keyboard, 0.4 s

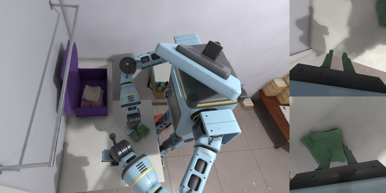R 64 1099 450, 4 100 3, -75 5 -66, 41. L -55 929 226, -27 96 5, 96 26 12, 30. Base. Camera 1139, 11 82 56, 99 -13 0

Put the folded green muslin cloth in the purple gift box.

R> f18
